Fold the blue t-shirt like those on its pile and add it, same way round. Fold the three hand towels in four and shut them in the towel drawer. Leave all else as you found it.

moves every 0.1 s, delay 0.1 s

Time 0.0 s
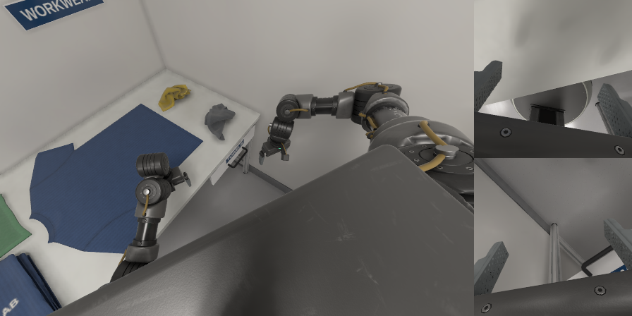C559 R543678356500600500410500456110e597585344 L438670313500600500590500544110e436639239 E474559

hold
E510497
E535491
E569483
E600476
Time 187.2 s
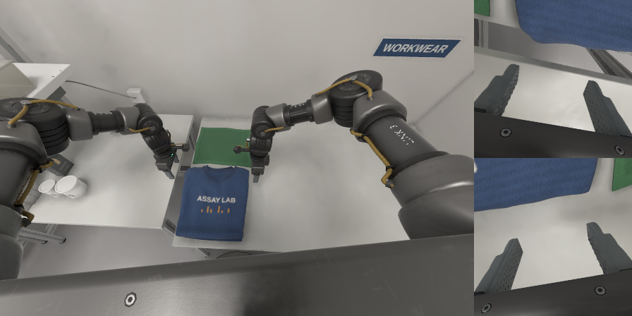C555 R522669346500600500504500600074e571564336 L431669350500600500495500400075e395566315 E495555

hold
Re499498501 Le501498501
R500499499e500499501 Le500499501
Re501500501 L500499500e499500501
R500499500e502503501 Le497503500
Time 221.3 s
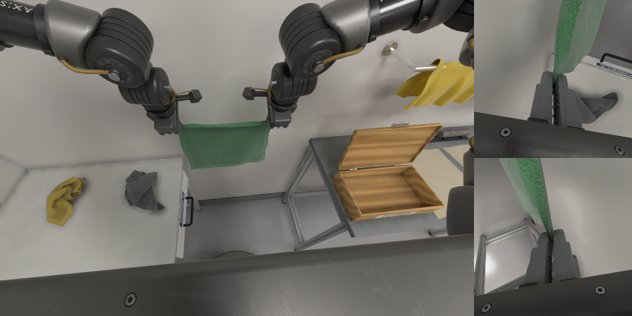C555 R528601356497591541493459591005e584510325 L455601350497591541508541409004e403512310 E495555

B500500517
B500500525
R498501502 L498501502 B500500532
B500500539
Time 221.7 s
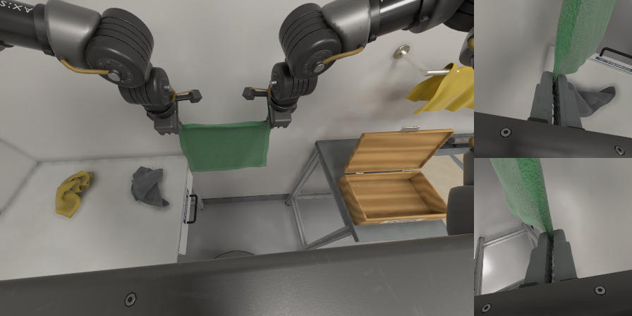C555 R528601356496591541493459591004e586510325 L455601350497591541508541409004e404512312 E495555

R498499499 B500500545
L499499498 B500500552
B500500557
B500500563
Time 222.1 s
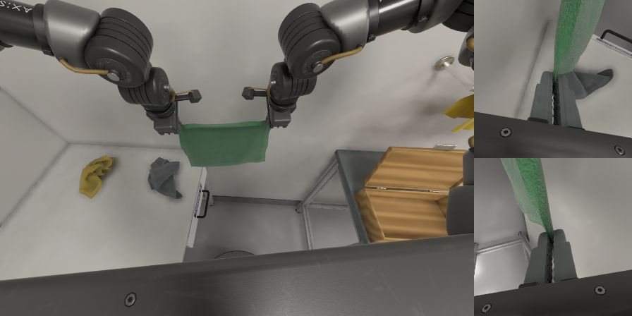C555 R528600356497591541493459591004e584510326 L454601350497591541507541409004e403512311 E495555

L499500500500499500500 B500500568
R499500500500499500500 B500500573
B500500577
B500500581
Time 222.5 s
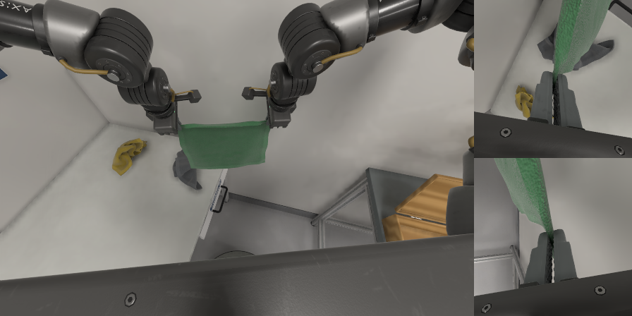C555 R528601356496591541493459591004e587510323 L454601350496591541508541409004e406512313 E495555

L499500499 B500500583
B500500585
B500500586
B500500588
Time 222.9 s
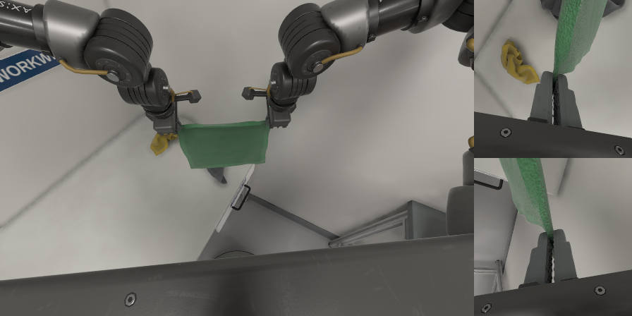C555 R528601356496591541492459591005e584510326 L454601350496591541508541409004e403512311 E495555

R500499499 B500500591
B501500591
B501500589
B500500589
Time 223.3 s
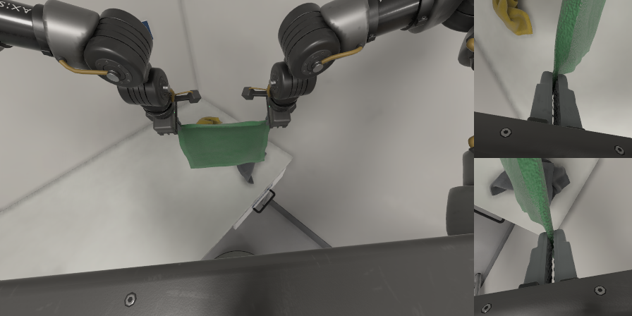C555 R528600356496591541492459591005e588510323 L454601350496591541508541409004e406512314 E495555

B500500587
B500500586
B500500582
B500500578
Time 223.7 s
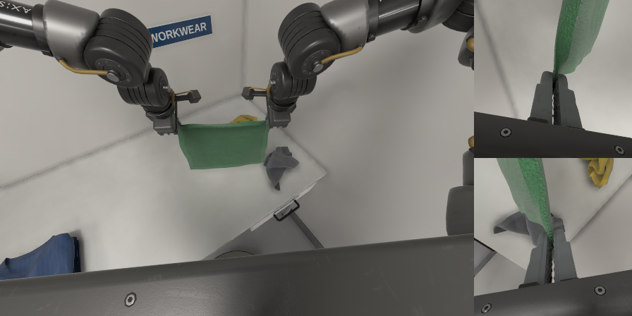C555 R528601356496591541492459591005e587510323 L454601350496591541508541409004e406512314 E495555

B500500575
B500500570
B500500566
L501499499 B500500560
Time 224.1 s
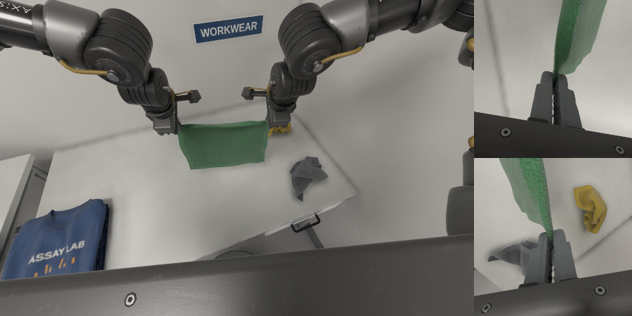C555 R528601356496591541492459591005e584510326 L454601350497591541508541409004e403512311 E495555

R501500499 B500500555
B500500549
B501500543
L501500500 B501500536
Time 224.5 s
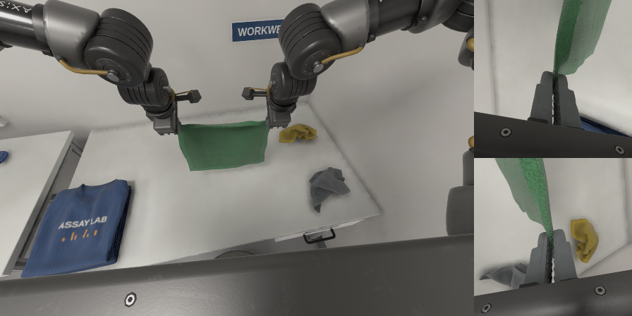C555 R528601356496591541492459591005e586510325 L454601350497591541508541409004e405512312 E495555

B500500529
R502500500 B500500522
L501499500 B500500515
L502499500 B500500508
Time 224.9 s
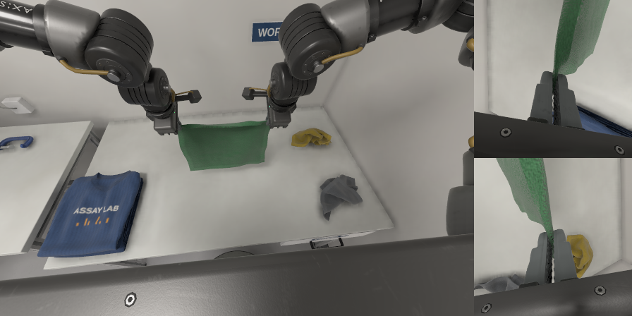C555 R528601356496591541492459591005e585510325 L454601350497591541508541409004e404512311 E495555

hold
hold
hold
hold
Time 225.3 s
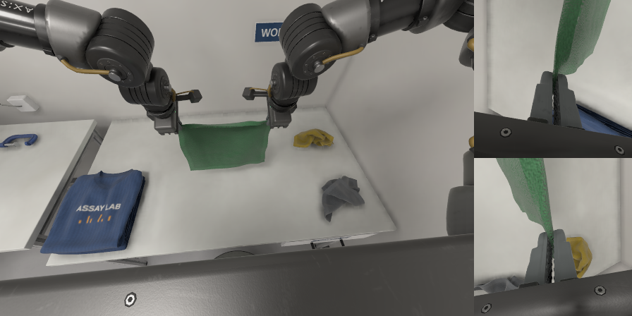C555 R528601356496591541492459591005e585510326 L455601350496591541508541409004e404512311 E495555

hold
hold
hold
hold
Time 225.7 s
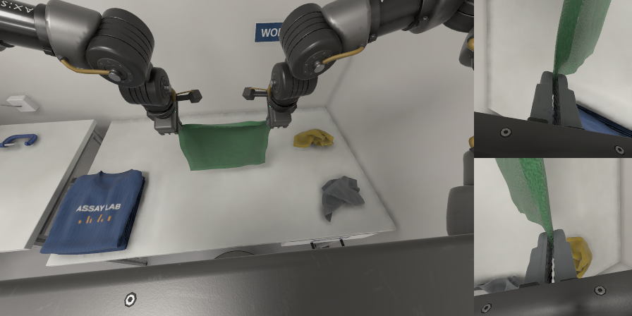C555 R528601356496591541492459591005e585510326 L455601350496591541508541409004e404512311 E495555

hold
hold
hold
hold
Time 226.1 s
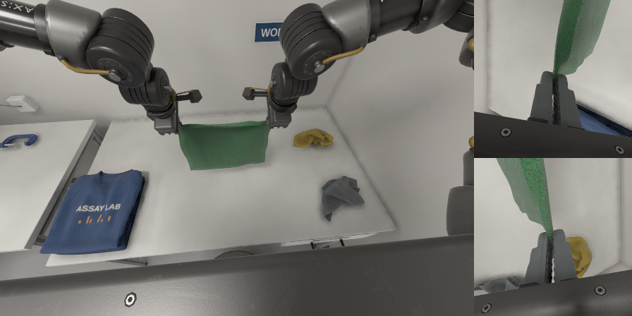C555 R528601356496591541492459591005e585510326 L455601350496591541508541409004e404512311 E495555

R500504500e500505500 L500504500e500505500
R500512500e500512500 L500512500e500512500
R500522500e500521501 L500522500e500521501
R500528500e499526502 L500528500e500526502
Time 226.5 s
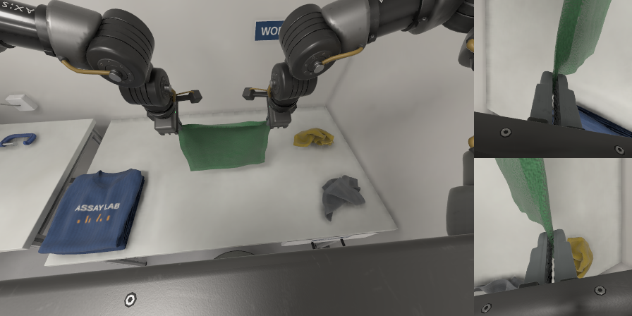C555 R528601356496591541492459591005e585510326 L455601350496591541508541409004e404512311 E495555

R500528500e500527502 L500528500e500527502
R500525500e500525501 L500525500e500525501
R500522499e500523500 L500522500e500522500
R500521499e500521499 L500521499e500521499
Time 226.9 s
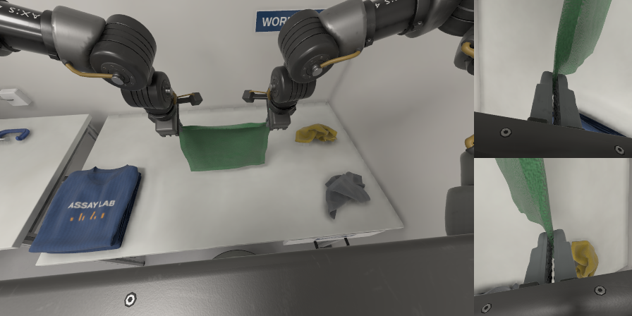C555 R528603356496591541492459591005e585511326 L455603350496591541508541409004e404512312 E495555

R500520499e500521498 L500520499e500521498
R500515500e501517497 L500515499e500517497
hold
R500501500 L500501500
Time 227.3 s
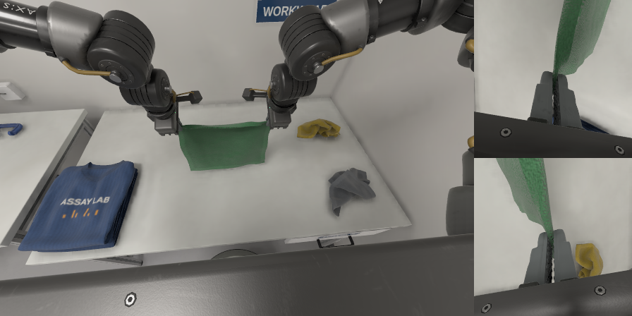C555 R528601356496591541492459591005e585510326 L455601350496591541508541409004e404511311 E495555

hold
hold
hold
hold
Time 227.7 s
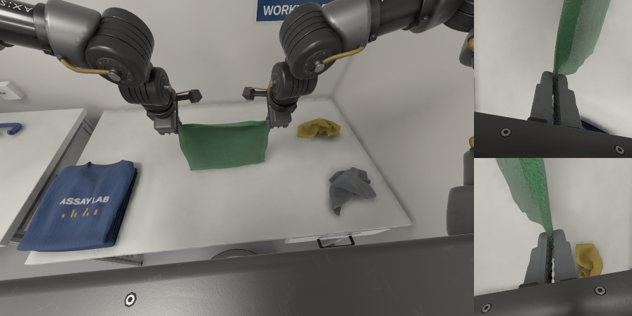C555 R528600356496591541492459591005e585510326 L455600350496591541508541409004e404512311 E495555

R499501513 L499501512
R498502525 L498502523
R498504530 L497504528500499500500
R498506526500499500500 L497506525
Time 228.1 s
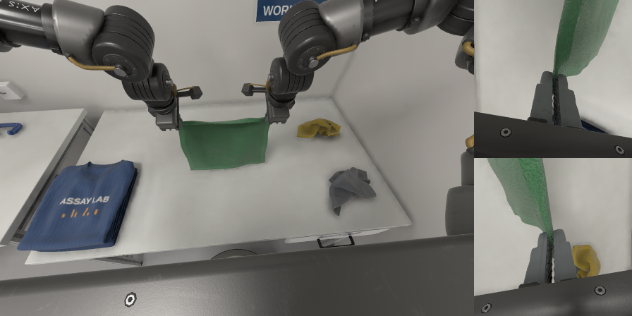C555 R528601363496591541493459591005e584512327 L454601357496591541508541409004e404514312 E495555

R499507518 L498507516
R499507510500499500500 L499507509
R500510501499499500500 L500509500499499499500
R501513494498500499500 L500513494498499499500
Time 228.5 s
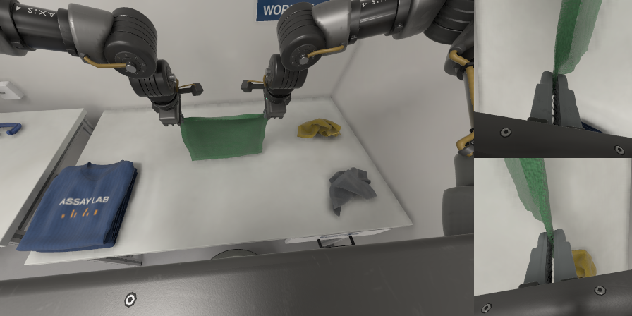C555 R527604368496592540491460591005e584516328 L454604361496591540508541409004e404517314 E495555

R502517489498500499500 L501517488
R501519484497500499500 L501519485497500500500
R502519481497500500500 L501519482496500500500
R502519479496500500500 L502519479495500500500
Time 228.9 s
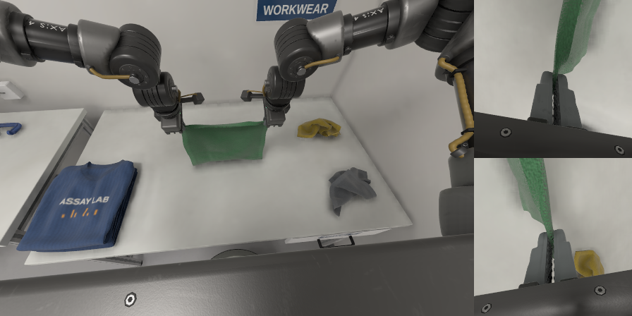C555 R528610364497593537491462592005e584518329 L454610357497593538509538408004e404520314 E495555

R503519477495500500500 L502519476496500500500e501507503
R503520474495500499500 L503520474496500499500e502507503
R503520472495500499500 L503521472495500499500
R502521470496500500500e497508503 L502521470495500499500
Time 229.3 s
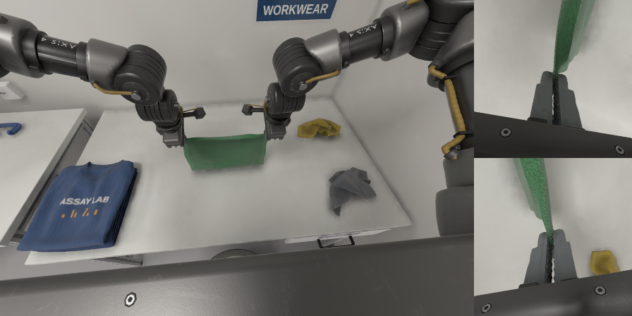C555 R529618354497595532491468594005e583523331 L455618347497595532509532406004e404524316 E495555

R503521469496499500500 L502521469495500500500
R503521468495499500500 L503521469496499500500
R503520469495500499500 L503520469495499500500
R503521470495500499500 L503520469495500500500
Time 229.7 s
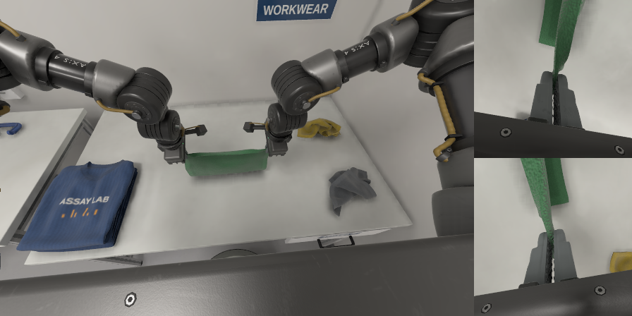C555 R530625344497596527491473596005e583525332 L456625337497596528509528404004e405527317 E495555

R503520471495500499500 L503520470495500500500
R503520470495500500500 L503520471495500499500
R503519471495500500500 L503520471495500499500
R503520471495500500500 L503520471495500499500
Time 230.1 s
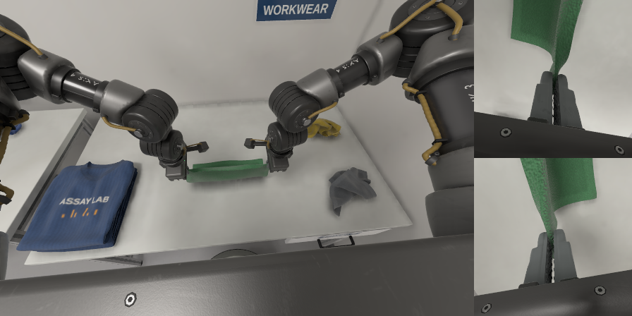C555 R531634331498598521491479597005e580533334 L457634324498598521510521403004e408535320 E495555

R503519471495500499500 L503519471495500500500e509514505
R503520471495500499500 L503519471494500500500e509515505
R503519470495500499500 L503519470494500500500e510515505
R503519470494500500500 L502519470495500499500
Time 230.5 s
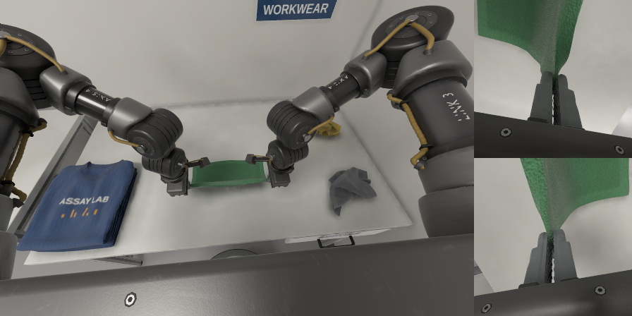C555 R532640322499599515490484598005e578538335 L458640315498599515509515402004e410539321 E495555

R503519470495500500500 L502519470495500499500
R503518472495500500500e491517502 L502518471495500499500
R501512481e489512502 L502512481
R500505491 L501505491498500500500
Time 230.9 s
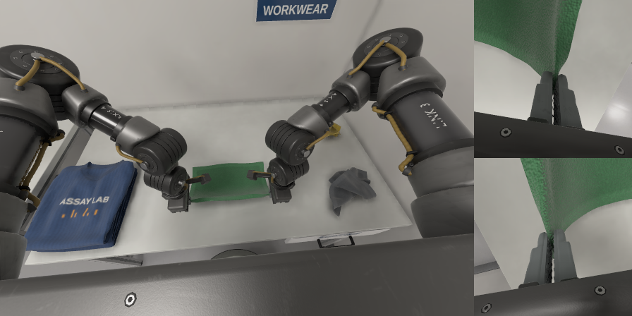C555 R533647311499600509490491599005e575545336 L459647304499600509510509401004e413547323 E495555

hold
hold
hold
hold
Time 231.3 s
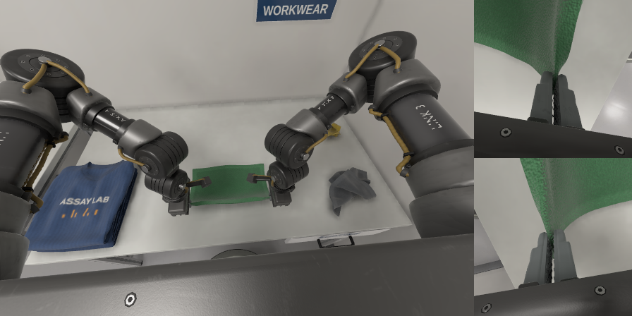C555 R533648310499600509490491599005e574547336 L459648303499600508510508401004e414549323 E495555

hold
R500500501 L499500501
hold
hold
hold
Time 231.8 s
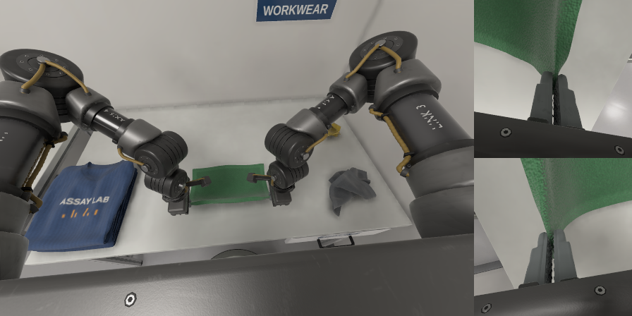C555 R533648310499600509490491599005e574547337 L459648303499600508510508401004e413548323 E495555

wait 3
R498497508497500499500 L499497508497500500500
R497495516493500499500 L497494516494500500500
R496493523491500499500 L496493523491500499500
R496495522490500500500 L496495523491500499500
R496496522491500500500 L497496523491500498500
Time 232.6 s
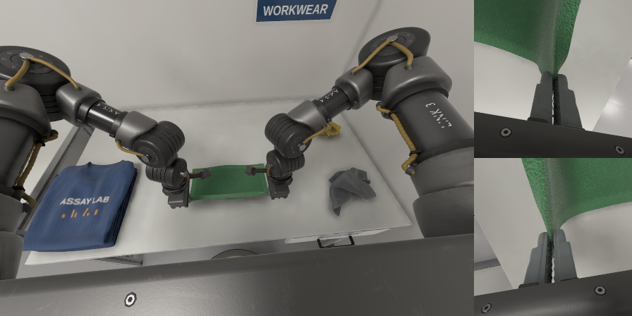C555 R532647315500600502490498600005e578545336 L458646308499600502509502400004e409546322 E495555

R497498521491500499500 L497498521491500499500
R498500521492500499500 L497500521491500499500
R498502521493500499500 L498502521492500499500
R498505521493500499500 L498505521493500499500
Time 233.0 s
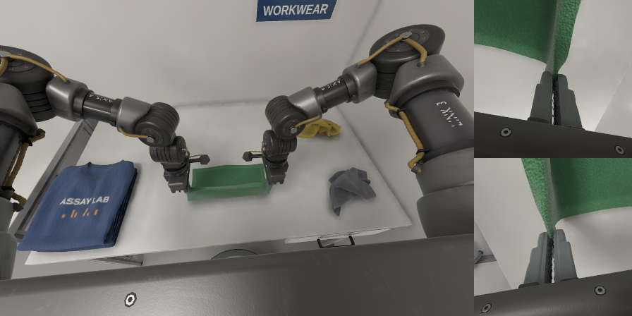C555 R531646323501600491490510599005e581544336 L457646316501600490509490401004e404546320 E495555

R498508521493500499500 L498508520493500500500
R498510520493500500500 L498510520493500500500
R498511520493500500500 L498511520493500500500
R498511519493500499500 L498511519493500499500e512507504
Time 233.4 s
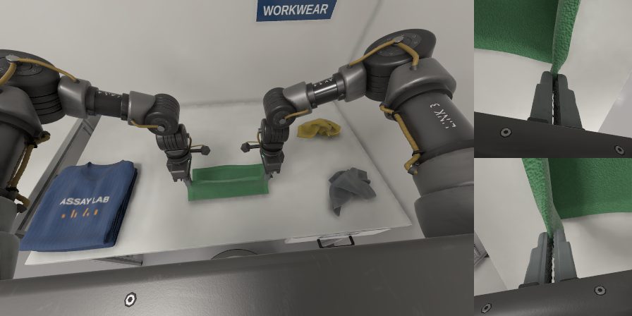C555 R530648331502598481491519598005e579546336 L456648324502598481509481402004e406548321 E495555

R498512518493500499500 L498512518493500499500e514507506
R498512517493500499500 L498512518494500499500
R499512517494500499500 L499512517494500500500
R499513517495500499500 L499513516495500500500
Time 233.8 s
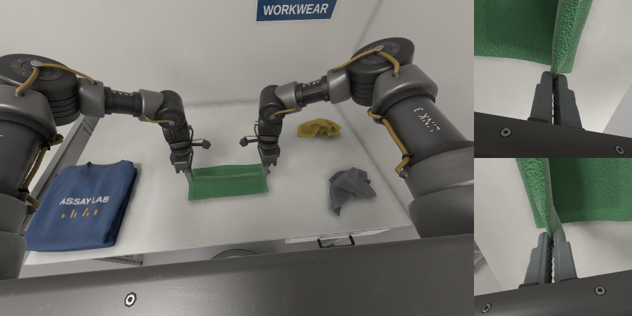C555 R529652338503596472491528596005e574550337 L456652331503596472509472404004e411550322 E495555

R499514516495500500500 L499514516495500500500
R499515516495500500500 L498515515495500499500
R498515515495500500500 L498515515495500499500
R498515513495500499500 L498514513495500500500
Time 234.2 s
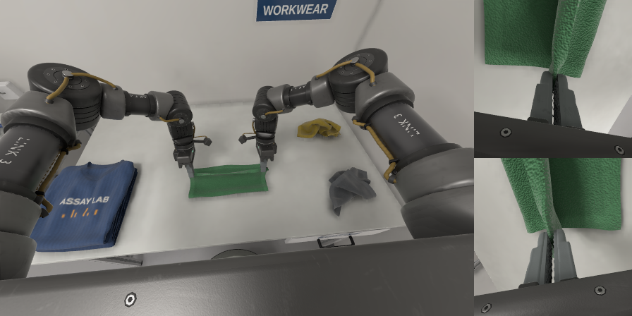C555 R529658344503594465491535593005e566555337 L455658337503594466509465407004e418555324 E495555

R499514512495500499500 L499513512495500500500
R500513511496500499500e476521495 L499513511496500500500
R500511510 L499512510497500500500e523519500
R499511508498500500500 L499511509498500500500e521519499
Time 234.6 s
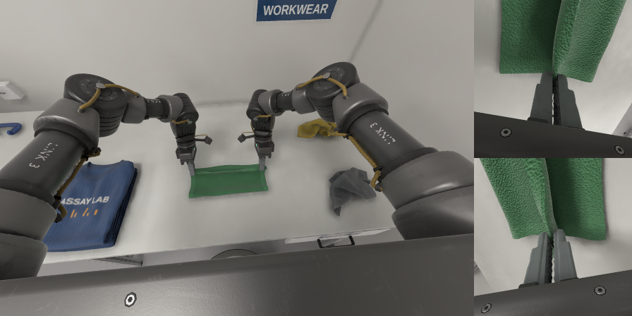C555 R528663349504591459491541591005e557562336 L455663342504591460509459409004e427561325 E495555

R499509508 L499509508498500500500
R499510507498500499500 L499509507
R499508506 L499508506498500500500
R499506503 L500505503
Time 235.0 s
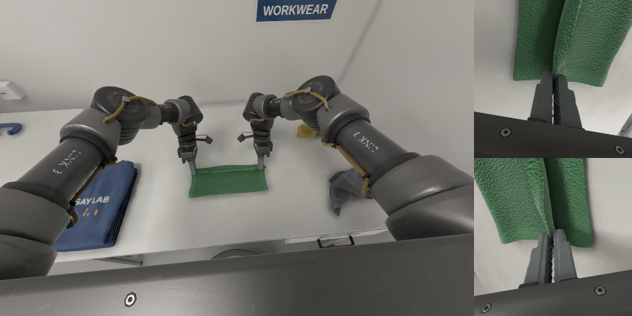C555 R528667352504590457492543590005e547569333 L454667345504590457508457410004e437569324 E495555

R500502502500500500500
hold
hold
L500500500
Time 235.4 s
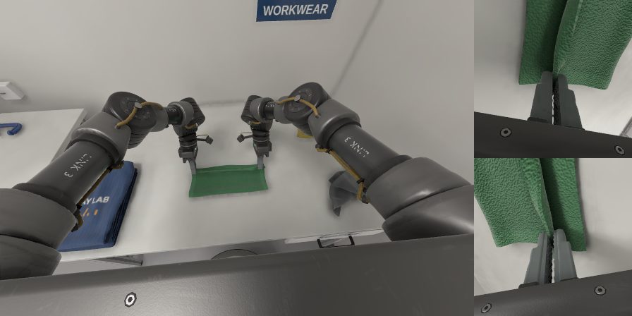C555 R528668353504590457492543590005e546570333 L454668346504590456508456411004e438570324 E495555

hold
hold
R501500500503500500510 L499501499503500501510
R501500502507500501500 L499501501508500501511
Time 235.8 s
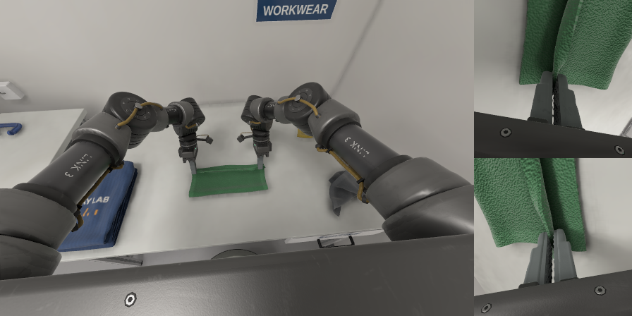C555 R528669353504590457492543590005e546570333 L454668346504590456509456411004e439570324 E495555

R500499503510500501500 L499500503510500501500
R499499505511500501511 L500499505511500501516
R499499504511500501500 L500499505511500501500
R499500505511500502507 L500499505511500501508
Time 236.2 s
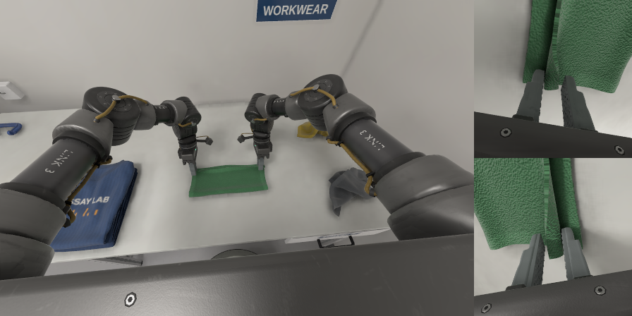C555 R528669354504595468491532594023e557565335 L454669347503595468509468406022e427566324 E495555

R499500506511500502500 L500500505511500500500
R499500506510500501500e518498501 L500500506510500500500
R499500507509500501500 L499500508510500501500
R499501509509500501500 L499500510509500501500
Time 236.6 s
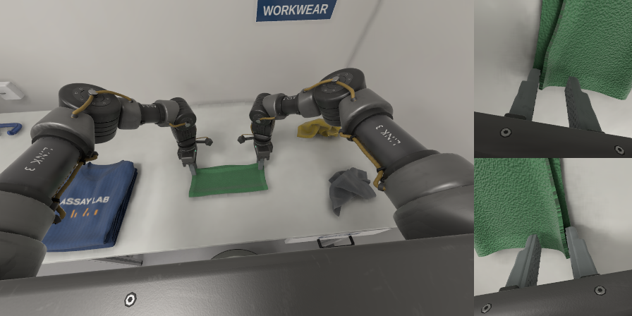C555 R527668357502598482491518598030e564564336 L454668349502598482509482402030e420564323 E495555

R499501513508500501500 L499501512508500501500
R499501515508500501503 L499502515508500500503
R498501516508500501500 L498502516508500501500
R499502516508500501500 L498502516508500501500
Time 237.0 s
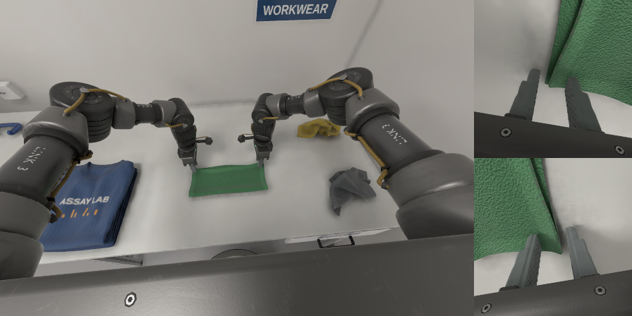C555 R527669361501600492490508599033e566563336 L453669354501600492509492401033e418564323 E495555

R498502514508500501500 L499501514508500501500
R499501511508500501503 L499500511508500500503
R499496508506500500500 L499496509506500500500
R500491506505500500500 L499491506504500500500
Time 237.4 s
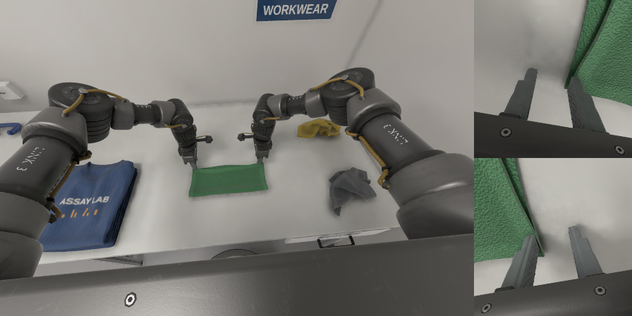C555 R527669366500600501490499600036e567563336 L453669359500600501509501400036e417564323 E495555

R500483505 L500483504503500500500
R500477503503500501504 L500477503503500501504
R500470503503500501500 L500471503503500501500
R500470501 L500470502503500500500
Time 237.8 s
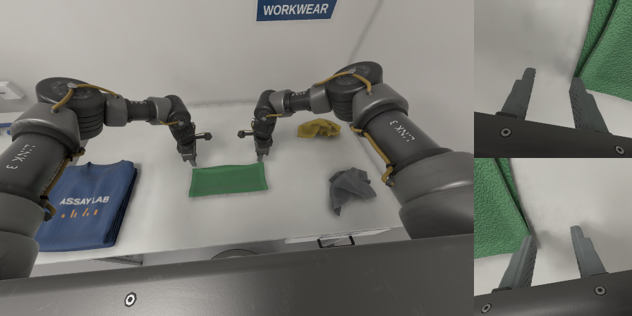C555 R526663368499600507490493599040e571557336 L453662361499600507509507401040e415558323 E495555

R500478501501500500500 L500478500
hold
L499499500
hold
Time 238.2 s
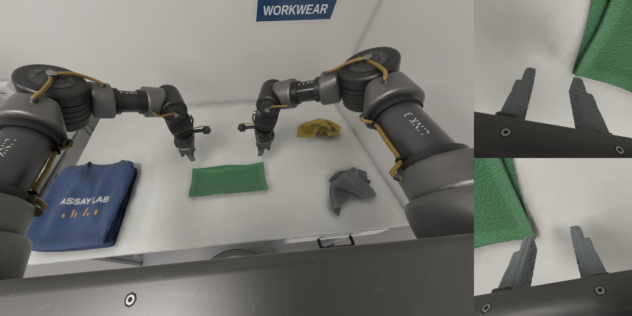C555 R526656369499600508490491599040e572553337 L453656361500600509509509401040e412555323 E495555

hold
hold
hold
R500500499
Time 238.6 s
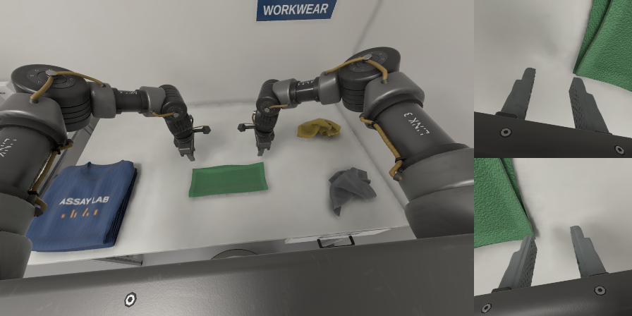C555 R526656368499600508490492599040e572553337 L453656361500600509509509401040e412555322 E495555

hold
hold
hold
R500500492500508500500 L487494494
R501500485499516500500 L474489488
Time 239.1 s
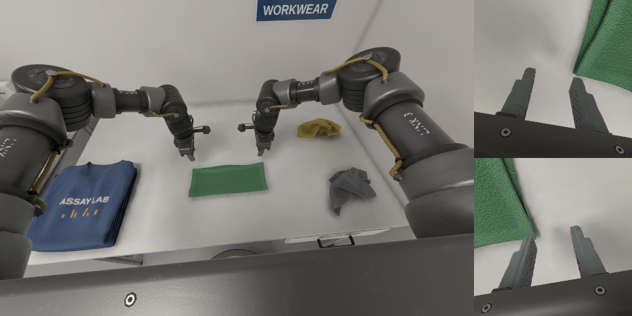C555 R526656368499600508493492599040e572554337 L452655361500600509509509401040e411554322 E495555

R502500480499521500500e506503500 L463485484501500501500e462483488
R502499481499521501500e509504499 L462485483e461483485
R502500482498521501500 L462485483501500500500e462483484
R503501483498521501503 L464485484
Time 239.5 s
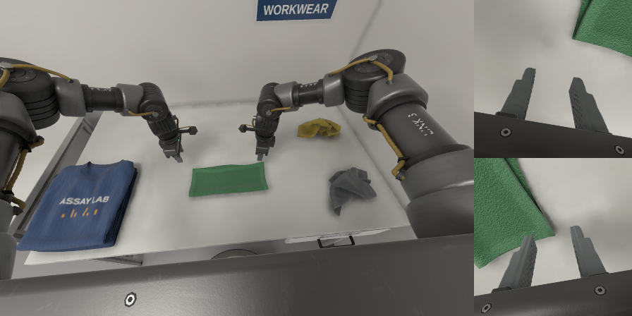C555 R527656362500600507516493598040e575554337 L440650356499600510509510401040e401550319 E495555

R502501484498521501500 L464485484501500500500
R502502483498521500500 L463486484
R501500485498521501500 L463485484
R501501486499521501500 L463485484501500500500
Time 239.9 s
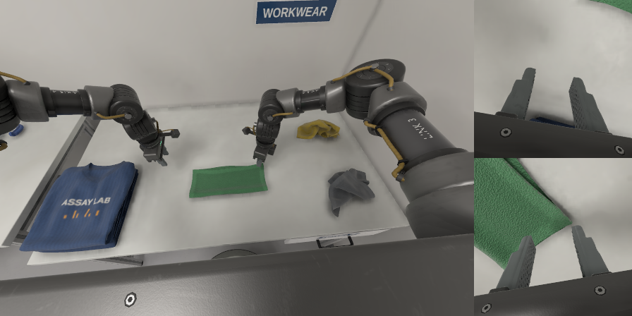C555 R528658355501600504543496590043e577558336 L426647350499599511509511401040e387547311 E495555

R502502487499521501500 L463485483
R502502487498521500500 L463485483
R501502489498521500500 L463485484
R500502490498521501500 L463486484501499500500e473489470
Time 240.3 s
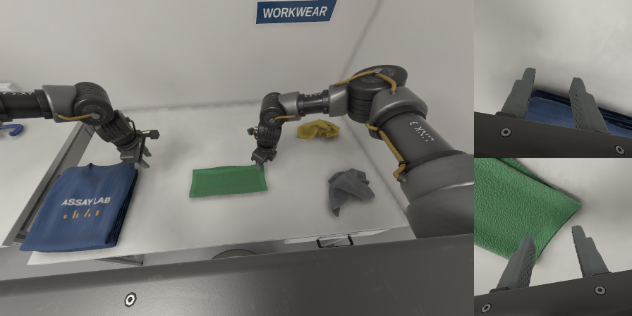C555 R528659350501600502568498573043e579562335 L410641343499599512509512401040e371542299 E495555

R501503491498521501500 L463486484
R502502492498520501500 L464485483501500501500
R501502493498519502500 L464483484
R500505493498519504500 L465486484
